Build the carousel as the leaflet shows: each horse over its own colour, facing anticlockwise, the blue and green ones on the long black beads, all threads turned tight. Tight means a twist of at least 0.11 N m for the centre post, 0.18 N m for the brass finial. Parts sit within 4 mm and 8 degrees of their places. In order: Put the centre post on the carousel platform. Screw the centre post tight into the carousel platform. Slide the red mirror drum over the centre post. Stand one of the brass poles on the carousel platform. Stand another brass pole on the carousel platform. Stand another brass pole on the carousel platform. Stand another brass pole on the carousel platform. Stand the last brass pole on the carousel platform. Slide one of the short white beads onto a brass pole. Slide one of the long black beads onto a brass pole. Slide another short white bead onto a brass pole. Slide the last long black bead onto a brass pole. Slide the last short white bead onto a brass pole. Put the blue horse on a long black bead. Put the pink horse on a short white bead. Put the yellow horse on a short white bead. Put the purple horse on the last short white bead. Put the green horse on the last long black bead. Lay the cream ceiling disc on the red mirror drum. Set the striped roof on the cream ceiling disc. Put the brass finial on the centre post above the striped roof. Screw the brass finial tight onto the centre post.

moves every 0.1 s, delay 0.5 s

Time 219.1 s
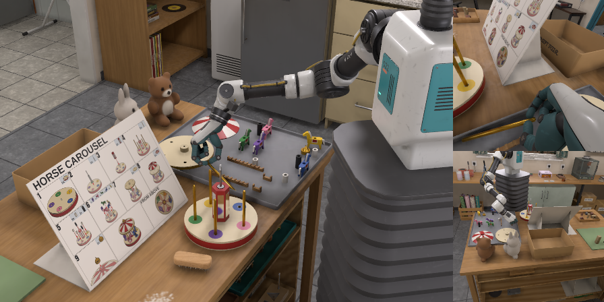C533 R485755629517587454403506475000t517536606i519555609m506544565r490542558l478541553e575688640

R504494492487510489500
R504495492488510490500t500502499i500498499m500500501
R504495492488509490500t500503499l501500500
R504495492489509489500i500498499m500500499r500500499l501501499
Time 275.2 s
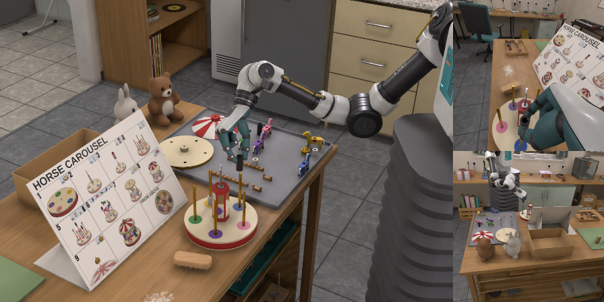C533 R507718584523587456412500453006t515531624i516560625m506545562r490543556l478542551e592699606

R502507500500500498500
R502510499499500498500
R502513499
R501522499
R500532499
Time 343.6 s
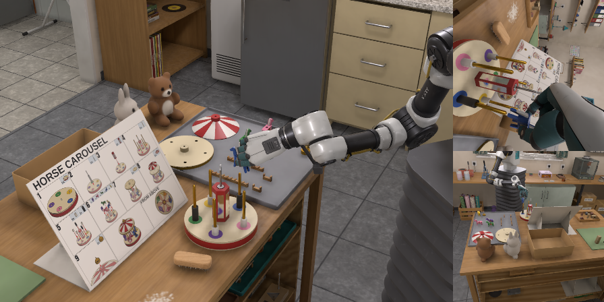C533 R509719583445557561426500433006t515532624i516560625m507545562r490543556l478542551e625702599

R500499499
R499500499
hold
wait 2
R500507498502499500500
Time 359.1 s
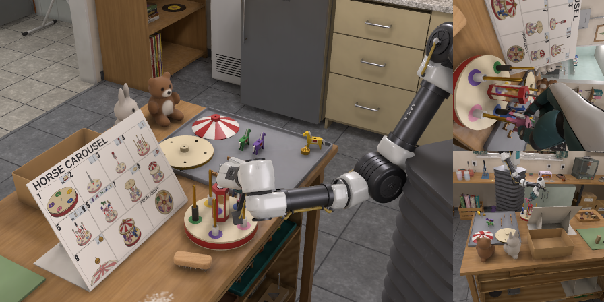C533 R508727560535572560413500550006t516532624i516559626m507545562r490543556l478542551e589703539

R501516499t501511496i502487495
R501506499
hold
hold
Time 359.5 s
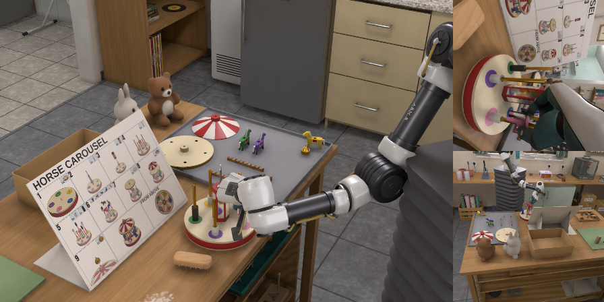C533 R508740561535572560414500550006t516532624i516559626m507545562r490543556l478542551e590703539

hold
R501499500t501509498i501491497
Rt500503499i500497499
Rt500499500i500501500
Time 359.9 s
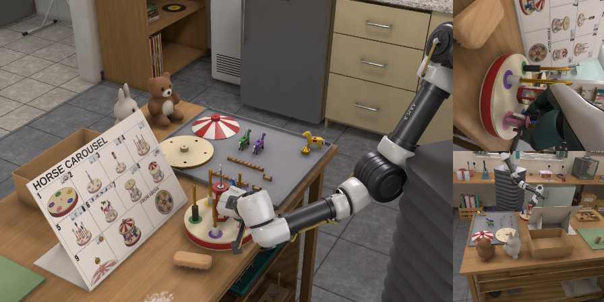C533 R509748560535572560414500550006t516531624i517559626m507545562r490543556l478542551e589703539

Rt500497500i500503500
Rt500495500i500505500
hold
Rt500499500i499505500m500499503r500499502l500499502
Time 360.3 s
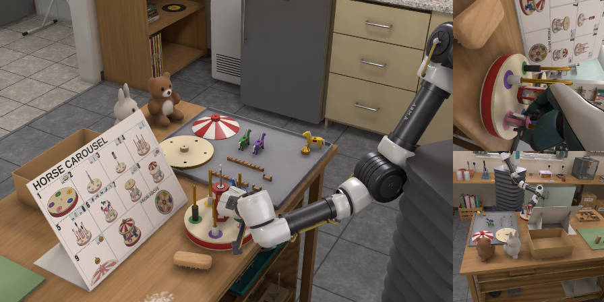C533 R509748560535572560413500550006t516531624i516559626m507545562r490543556l478542551e589703539

Rt500501500m500499506r500499504l500499503
R501496499m500500507r500497505l501498506
R501485499r500499506l501499503
R501472499m500500502
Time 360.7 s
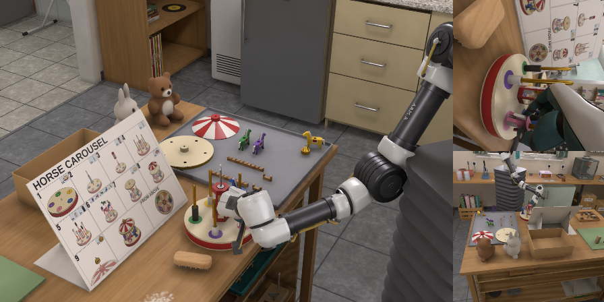C533 R509748561535572560413500550013t516526624i516563626m507545562r490543556l478542551e589703540

R501461499t499500500m500500502r500500504l500500502
R501457499r500500502
R501455499m499500502r500500502
R501455500m499500502l500500502
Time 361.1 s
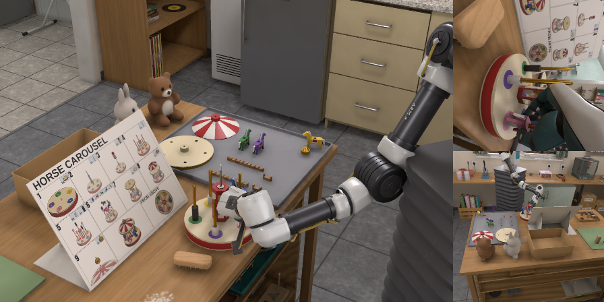C533 R509748561535572560414500550014t516526624i515567626m507544569r490540560l478540555e589703540

R501454502500501501500m500500502r500500501
R500456507499502502500m500500502
R499469523496505506500l501500501
R498484539492508510500m500500501
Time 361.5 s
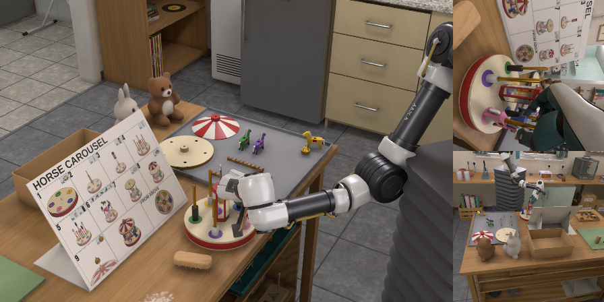C533 R508733560535572560413500550014t515526624i515567626m507544571r490540565l478540557e590703539

R499497550490510513500l501499501
R498503552489510514500
R498506551489510514500
R498506551490510514500
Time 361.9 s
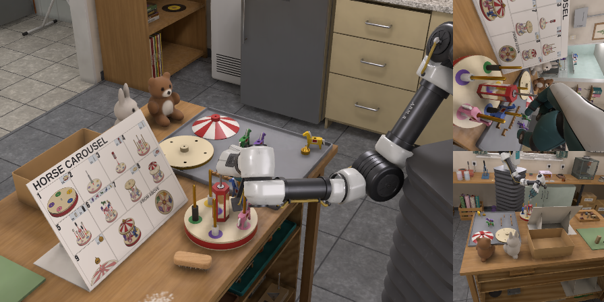C533 R508716564534575557415498553014t515526624i515567626m506544573r490540566l478540559e586702541

R499507550490510514500
R499507550489510514500
R498507550489510514500
R498507551489511514500
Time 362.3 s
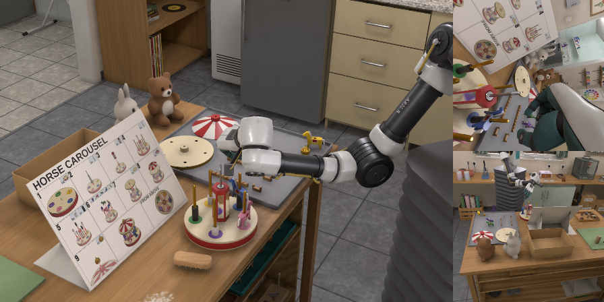C533 R507717581527586543423493563014t515526624i515567626m506544574r490540566l479539560e586703555

R499507549490510514500
R499506546490509513500
R499504535492507511500
R500502524495506508500
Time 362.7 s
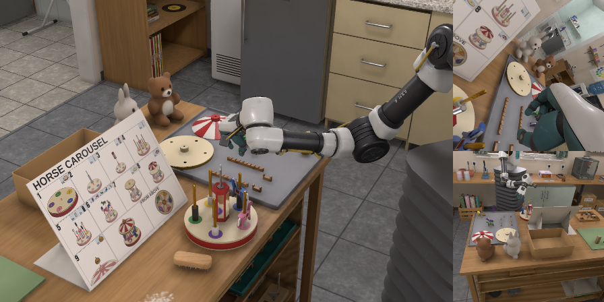C533 R505721601514595526434490574014t515526624i515567626m506544574r490540566l479539560e590702580

R500501511
R500499503499501501500
hold
hold
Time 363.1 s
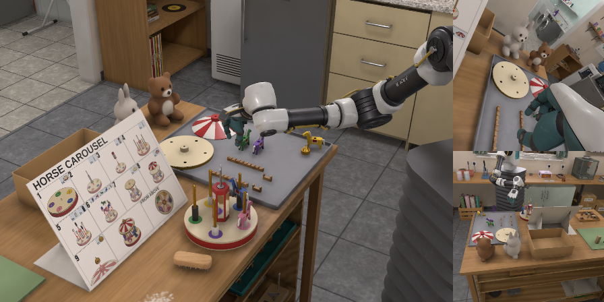C533 R503724620500599511446490584014t515526624i515567626m506544574r490540566l479539560e596692604

hold
hold
hold
R500499499
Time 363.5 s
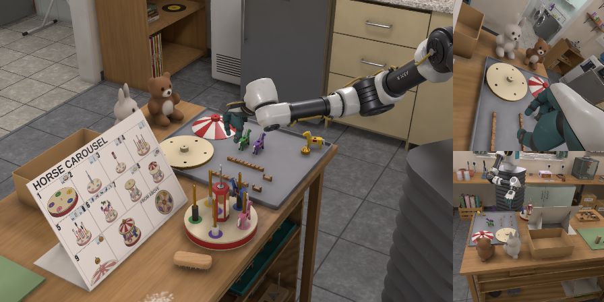C533 R503725624495600508450491586014t515526624i515567626m506544574r490540566l479539560e599687612

hold
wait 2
B501501497
B502503487
B505507473
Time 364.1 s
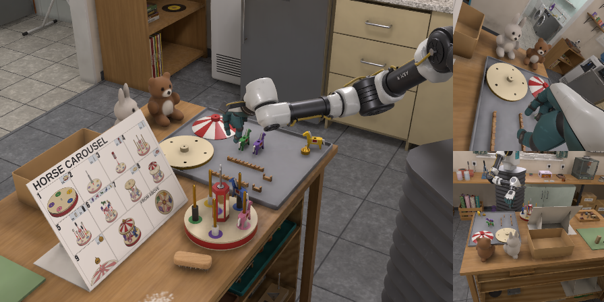C533 R503725624495600508450491586014t515526624i515567626m506544574r490540566l479539560e599687612

B508511459
B511514446
B513516437
B515518431
B515519428
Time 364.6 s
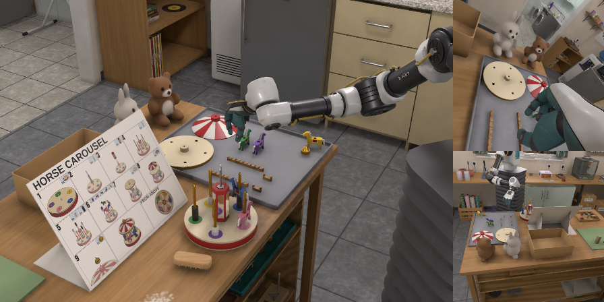C533 R505725627495600508452491587014t515526624i515567626m506544574r490540566l479539560e600687612

B515519426
B515518429
B514517434
B512515443
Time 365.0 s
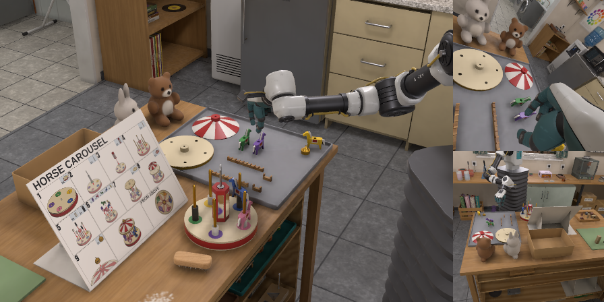C533 R523725641497600509467491594014t515526624i515567626m506544574r490540566l479539560e612687610

B509512453
B506509466
B504505480
hold
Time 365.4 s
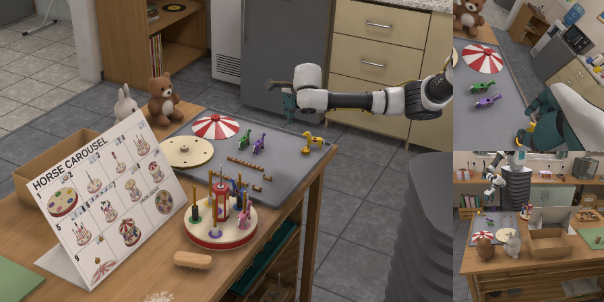C533 R549725654498600509488491599014t515526624i515567626m506544574r490540566l479539560e630687605

hold
hold
hold
hold
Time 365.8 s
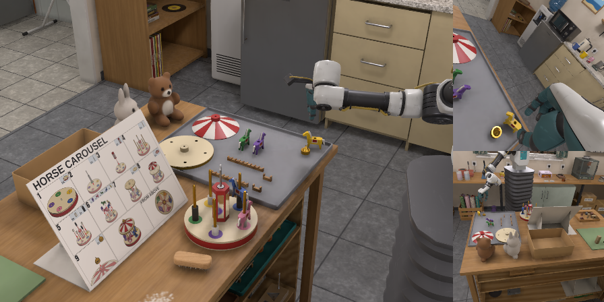C533 R565725659500600509501491600014t515526624i515567626m506544574r490540566l479539560e641687600

R502505503500502503500t500498500i499502499
R504514509499504506500
R507524515497506510500
R508529518497507512500i500501500
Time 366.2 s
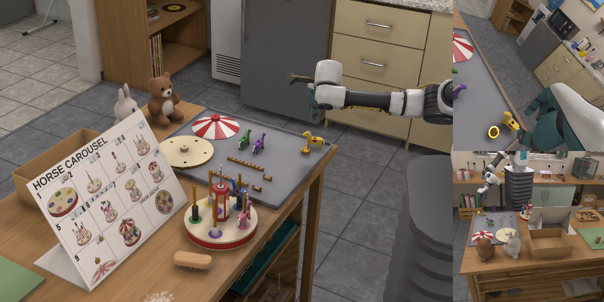C533 R566725660500600509501491600014t515526624i515567626m506544574r490540566l479539560e641687599

R510531520497508513500
R509530518497508513500
R507526514498506510500
R504521508499504506500
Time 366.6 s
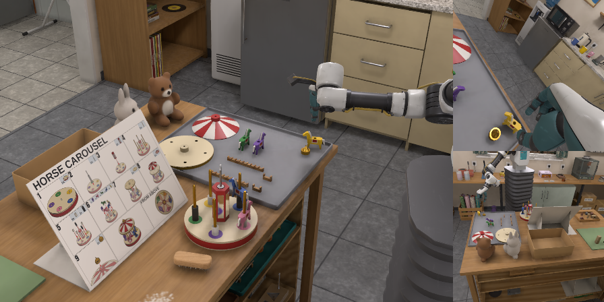C533 R567729662495600508505492600016t515525624i515568625m506544574r490540566l479539560e642687599

R501512503500502503500
R500504500
hold
hold
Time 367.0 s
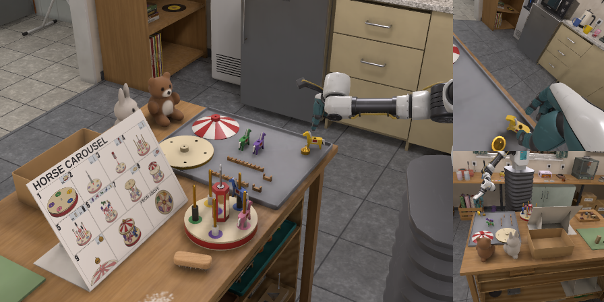C533 R570742669478598505517499599017t515525624i515569625m506544574r490540566l479539560e645686599

hold
hold
R500508500
R500517500500499500500
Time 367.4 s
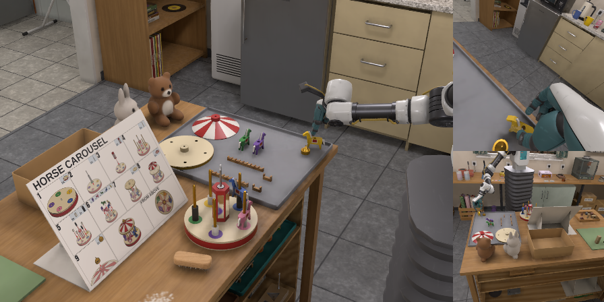C533 R570747671475597505519500598017t515525624i515569625m506544574r490540566l479539560e644688598

R500522500
R499518500
R500513499
R500508499
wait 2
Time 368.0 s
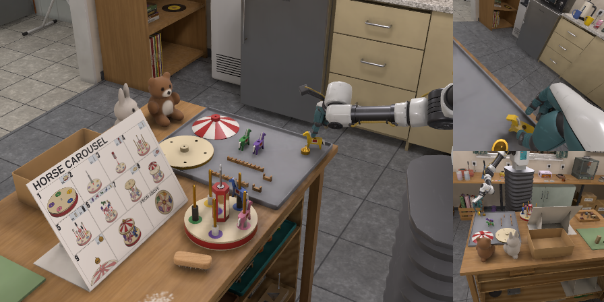C533 R570750671475597505519500598017t515525624i515569625m506544574r490540566l479539560e643690596

hold
hold
hold
Rt500504500i500497500
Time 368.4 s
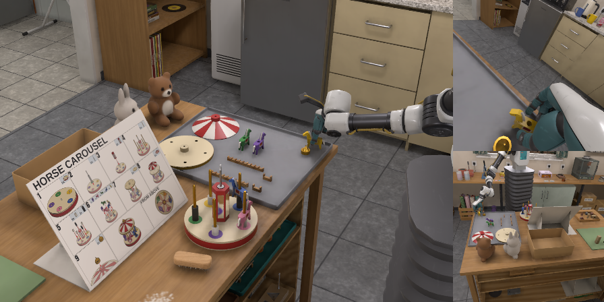C533 R570756672475597505518500598017t515525624i515569625m506544574r490540566l479539560e639692594

hold
Rt500504500i500497500
Rt500504500i500497500
Ri500497500
Rt500503500i500497500
Rt500503500i500496500
Rt500503500
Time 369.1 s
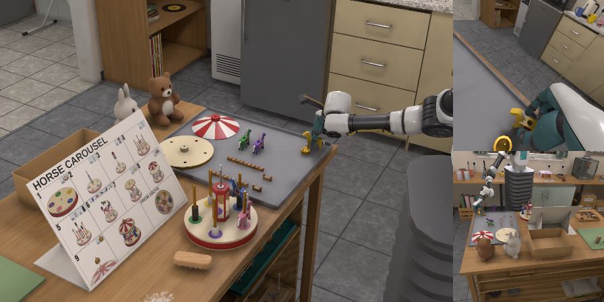C533 R570757672475597505518500598012t515528624i515567625m506544574r490540566l479539560e639693593

Rt500499500i499500500
Rt500503499i500497499l500500499
R500499499500499500500t501508498i501492498m500500497r500500497l500500498
Rt501511497i502490497l501500497
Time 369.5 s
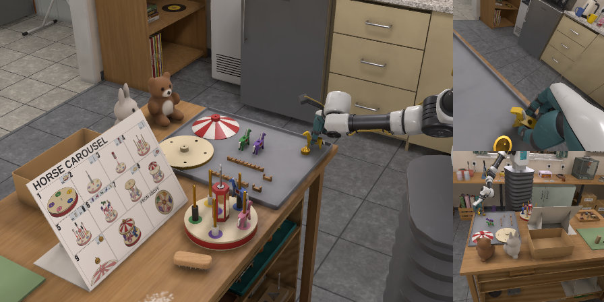C533 R570757672475597505518500598007t515531624i515564625m506544574r490540566l479539560e639693593

R500495498m500500497r500500497
R500488498t501511497i502490497m500500497r500500497l501501497
R499480497i501490497m500500497r500500497
R498474496m500500497r500500497l500500498
R490474488500498500500m500500497r500500497l500500498
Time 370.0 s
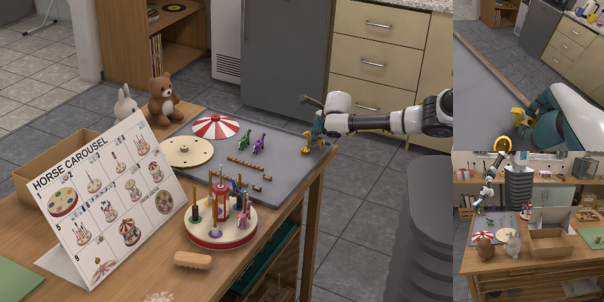C533 R570757672475597505518500598006t515532624i515562625m506544573r490540565l479539559e639693593

R476478475500495500500
R464481464500493500500m500500497r500501497l500501498
R459483459500492500500
R458483458500491500500m500500497l500501498
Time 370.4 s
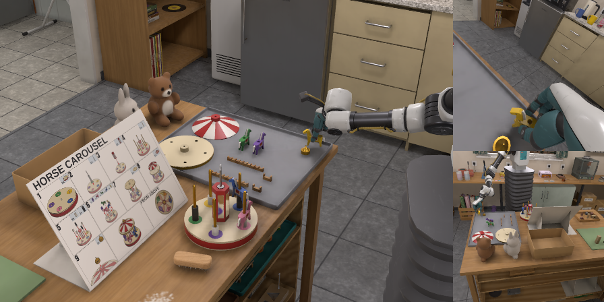C533 R570753671475597504517500598005t515533624i516561625m507544569r490540561l479540555e642691595

R458484458500491500500
R458483458500491500500m500501498r499501499l500501499
R459484459500491500500
R458483458500491500500
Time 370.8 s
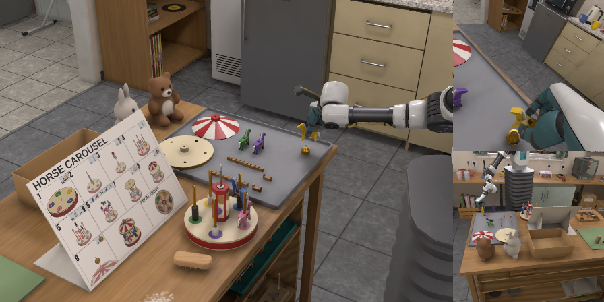C533 R562745663474597503512500599005t515533624i515561625m507544566r490540558l479540553e642692594

R459483458500492500500r500502499
R459483458500492500500
R459483458500491501500
R460484458500491500500
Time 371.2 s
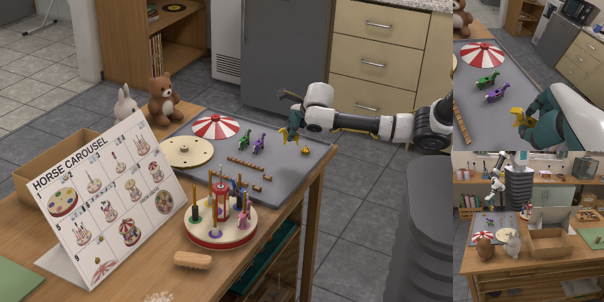C533 R546739647474597500500500600005t515533624i515561625m507544563r490541557l478541551e631699586

R460484458500491500500
R459483459499491500500
R459483459499492501500
R459483458500492501500
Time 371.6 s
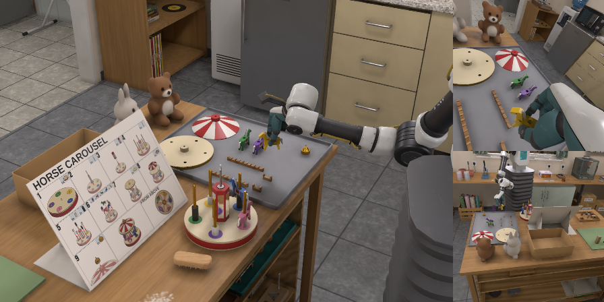C533 R529733630475597497489500599005t515533624i515561625m507545562r490543556l478541551e617703573

R460484458500491500500
R460483458500491500500
R462483460500492500500
R468488466500493501500
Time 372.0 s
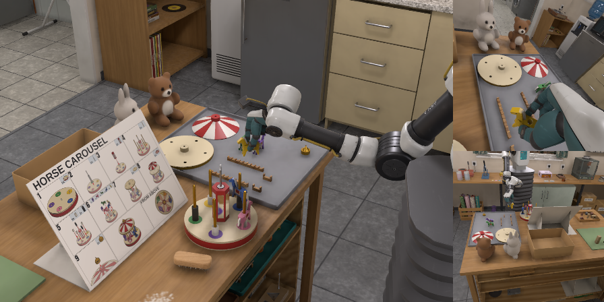C533 R513727614475597494476500597005t515533624i515561625m507545562r490543556l478541551e602703561

R477495476500495501500
R487500485
R496500493500499500500
hold
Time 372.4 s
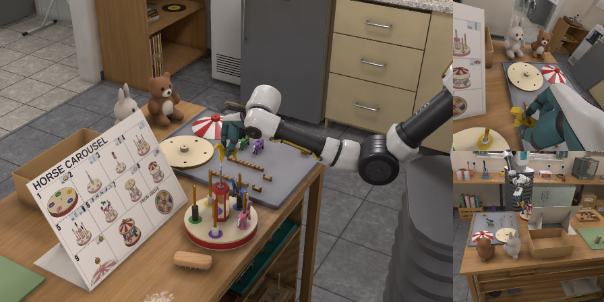C533 R497721597476597491465500594005t515533624i515561625m507545562r490543556l478541551e589698549

R501498499
hold
R501500499
R501506499
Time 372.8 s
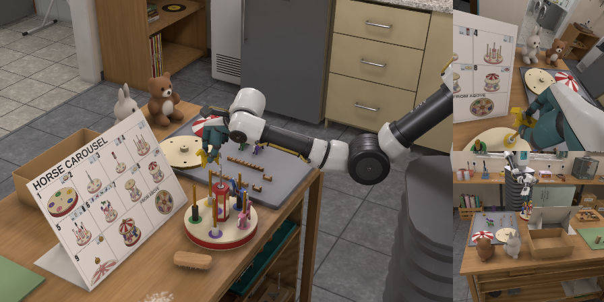C533 R486719587476597489458500591005t515533624i515561625m507545562r490543556l478541551e582693543

R502514499500500499500
R502516499
R502513499500501499500
R501509499
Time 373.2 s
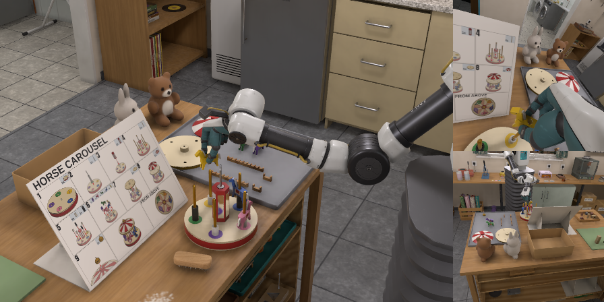C533 R486719587477597489458500591005t515533624i515561625m507545562r490543556l478541551e581693543

R501509499
R501514499
R501521499
R501530499
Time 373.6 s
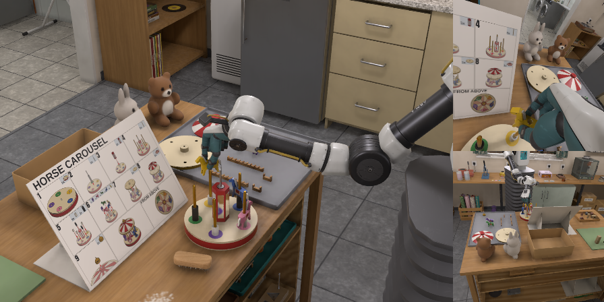C533 R486724587478597489458501591005t515533624i515561625m507545562r490543556l478541551e582693543

R501533500
R501533500
R501528499
R501520498
